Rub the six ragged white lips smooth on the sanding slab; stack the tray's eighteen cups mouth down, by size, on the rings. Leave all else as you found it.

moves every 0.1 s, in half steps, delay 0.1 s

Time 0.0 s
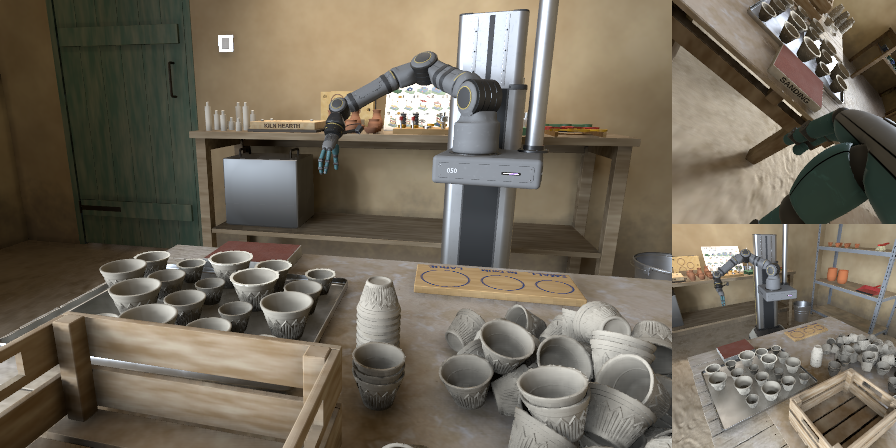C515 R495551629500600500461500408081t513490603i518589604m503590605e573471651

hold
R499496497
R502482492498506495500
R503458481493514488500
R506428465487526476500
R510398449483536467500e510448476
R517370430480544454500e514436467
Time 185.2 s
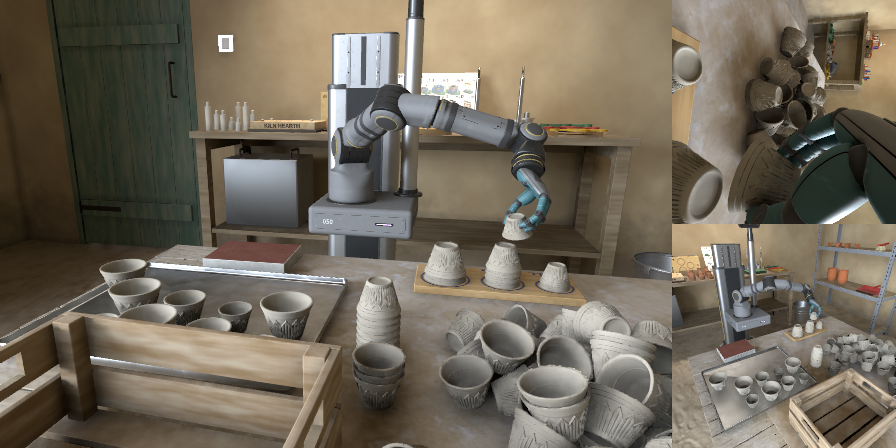C515 R595557475441575471543499410039t513512605i518565606m504561605e535502531

R597566508475442532500
R566576506480458522500
R537564502488476510500
R515542501
hold
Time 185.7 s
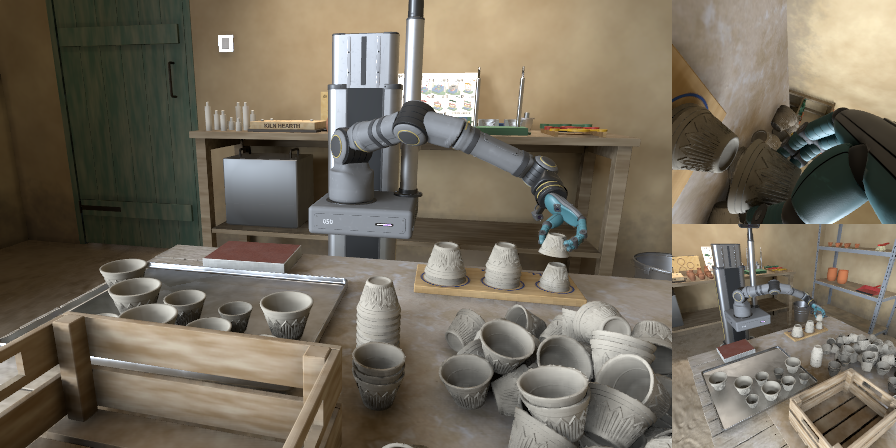C515 R614568475443555439573500431039t513512605i518565606m504561605e548511535

R498506499500498500500
hold
hold
R501524498502500496500
R503548495504500493500
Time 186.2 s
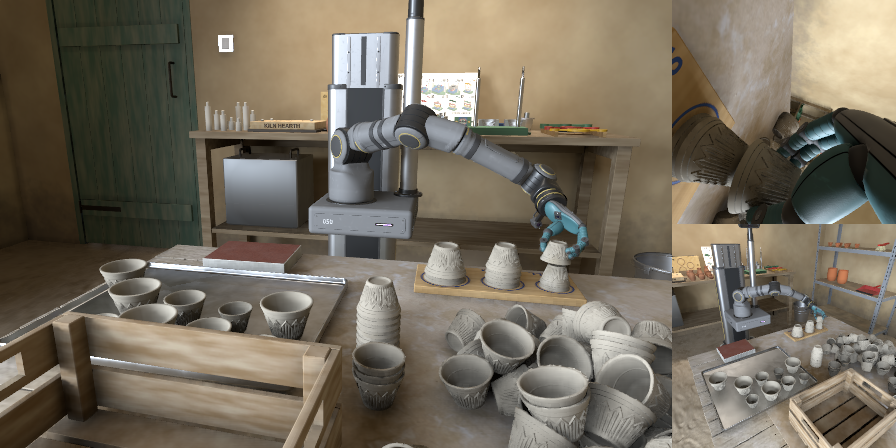C515 R614571475444555438574499433039t513512605i518565606m504561605e549513535

R503558495
R502548496
R499530497e502524496
hold
Ri499490498m500496500
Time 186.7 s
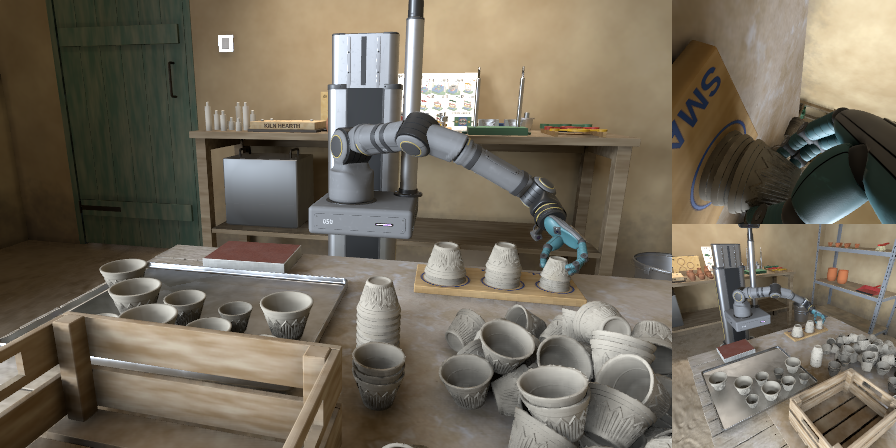C515 R615580475446557438574498433039t513512605i518565606m504561605e550518535

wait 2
R497500501t501511499i500492499m500496499
Rt501504500i500497500m500499500
R497498501t500499500i500501500m500501500
R497492501t500499500i500501500m500502500
R499470502501502498500t500498500i500502500m500502500
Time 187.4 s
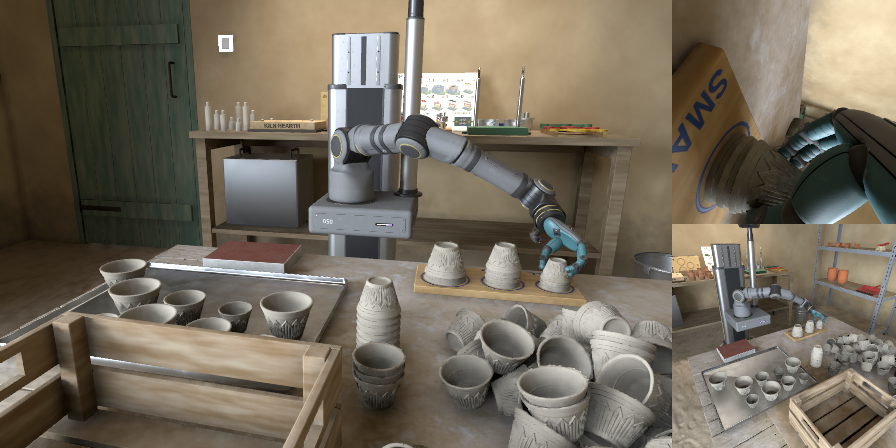C515 R615580475446557438574498433042t512510605i517566605m503563606e550518534

R495440502504506497500t500498500i500502500m500503500
R475398497507516490500t500495500i500505500m500507500
R448368488514528485500t500491500i500510500m500513500
R415360474519540476500t501490500i500511500m500514499
R387370462523552471500t501493500m500509499e419432484
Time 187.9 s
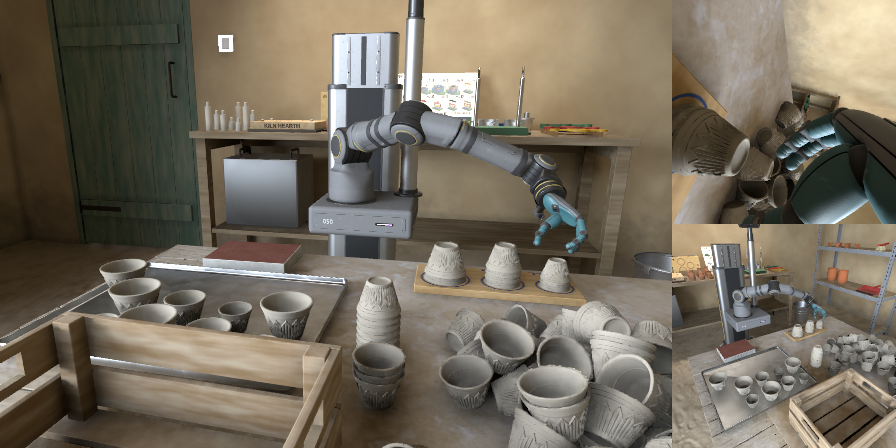C515 R610565474444563446567498426057t512504605i517574606m503573606e546510534

R366392452522560464500
R351410444522564460500i501501500
R344426441519566458500
R338438440516568454500t500501500
R335450441510568453500
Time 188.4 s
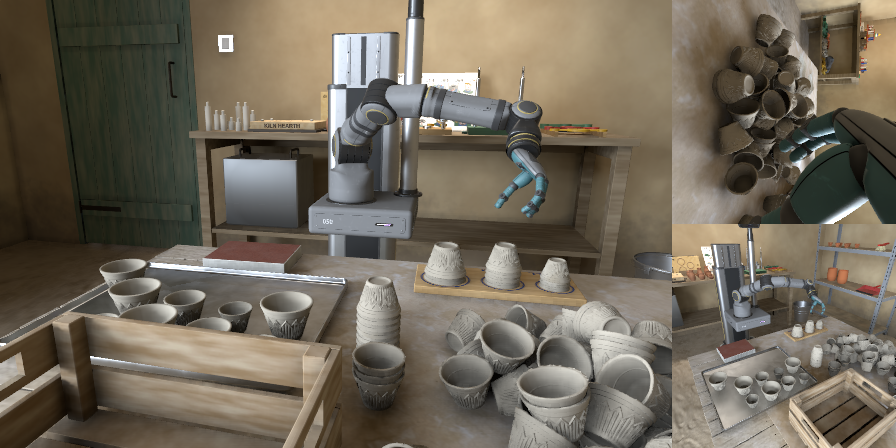C515 R583545465448583481531497405068t513498605i518580606m503579605e528498531

R331458441506568452500
R330466443500570451500e394486506
R329474449498570450500
R328484455492570449500
R326492459486570451500
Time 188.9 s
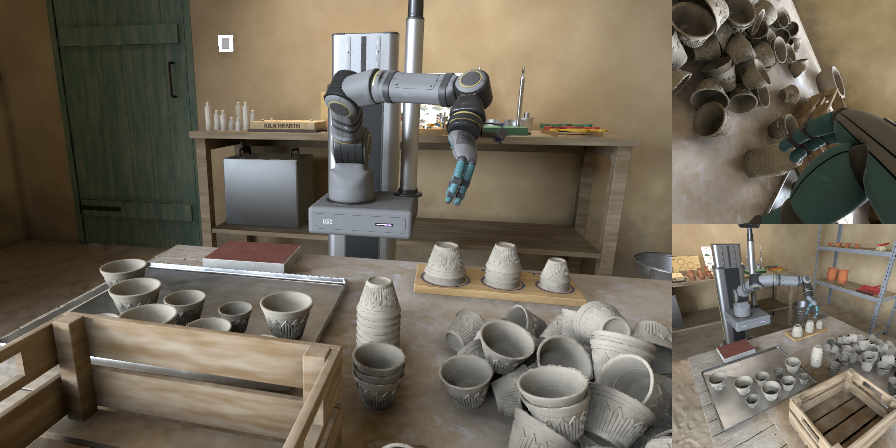C515 R551539454476597502483498402067t513500605i518580606m503579605e507494531

R327504466481572453500
R328512473476572455500
R329524480472572457500e402502545
R331532486467572459500e406506550
R334542492463572462500e414510551
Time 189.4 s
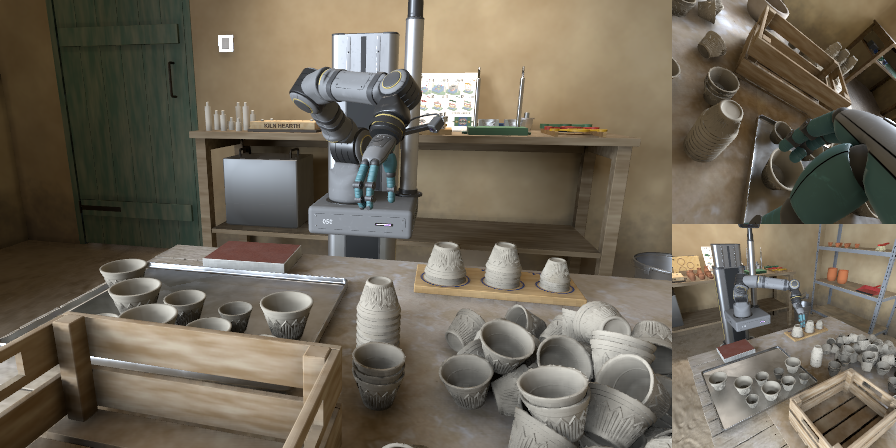C515 R518540447508599491437498422067t513500605i518580606m503579605e486492538

R335550499461572465500e425510552
R339560505457570470500e433512550
R344568510454570475500e443516543
R346576513452570481500e451524532
R350582515452570485500e457534519
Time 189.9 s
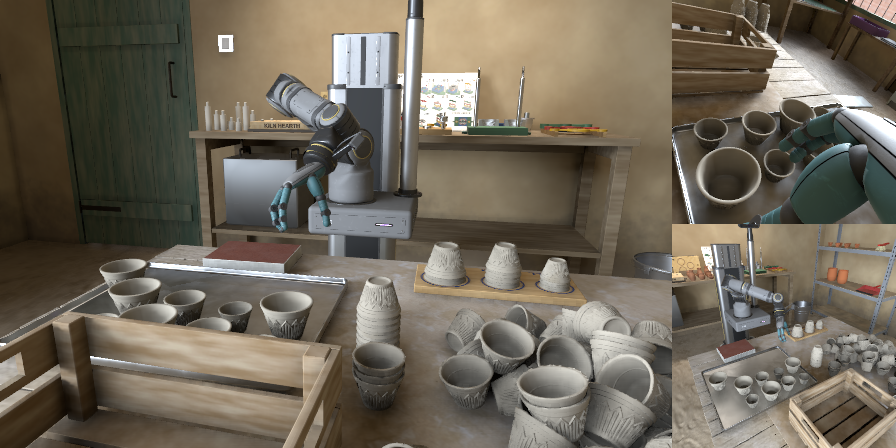C515 R485551446516589457407499462067t513500605i518580606m503579605e471494548

R352584516450570489500e463546506
R354584515450570493500e469558496
R361584514449568499500e475572483
R369580513452564503500
R387572511459554506500
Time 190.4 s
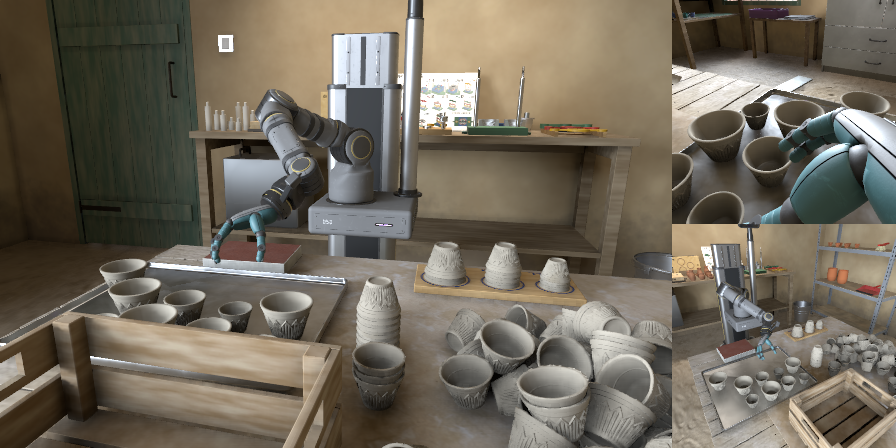C515 R455567448493568427400500510067t513500605i518580606m503579605e463504550

R411560508467544508500
R446538505479528507500
R472520502
hold
R497500501500502500500
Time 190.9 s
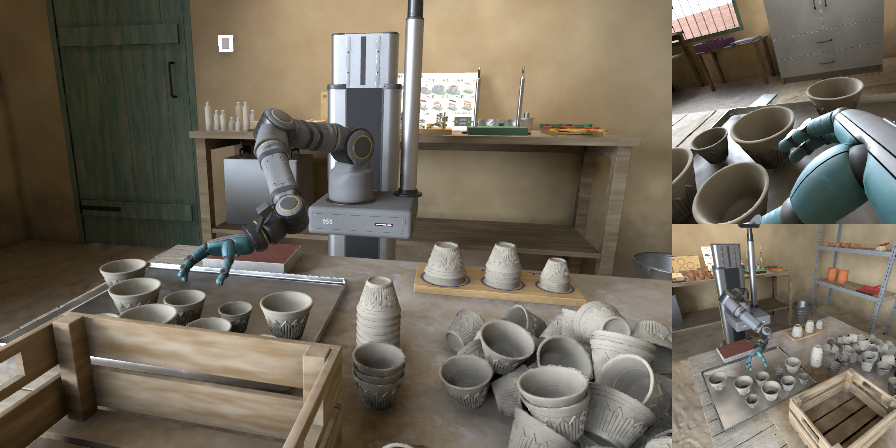C515 R440576449472553420406500533067t513500605i518580606m503579605e462515545

hold
hold
hold
hold
R494520481
R488540465
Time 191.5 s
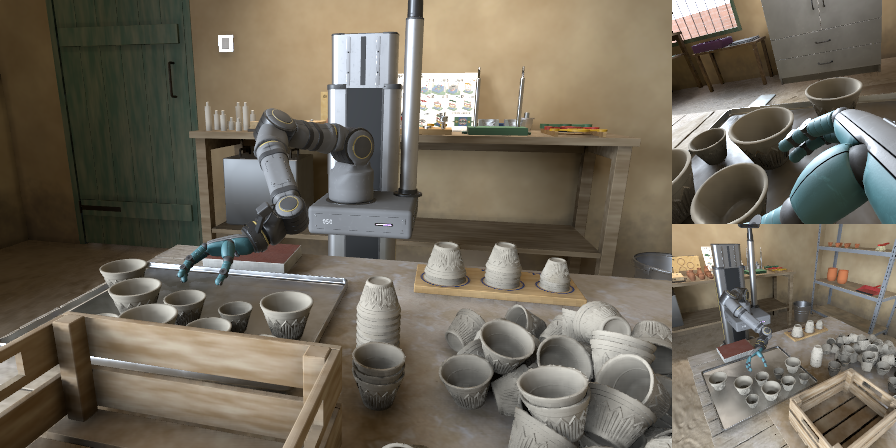C515 R440576449472553420406500534067t513500605i518580606m503579605e462515545

R484552452
R483550449
R483540454
R486532460
R490518475
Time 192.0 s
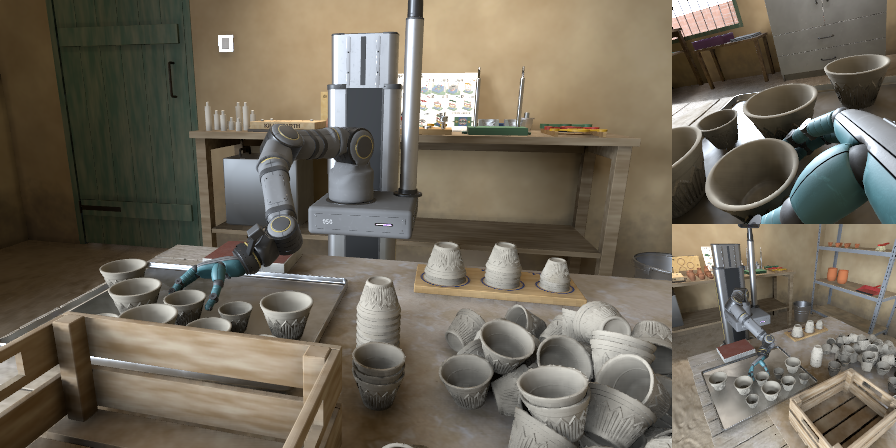C515 R437586440471553420406500534067t513500605i518580606m503579605e467525538

R495508487
hold
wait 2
Rt500501500i500498500m500497500
Rt500503500i500496500m500495500
Rt500503500m500495500
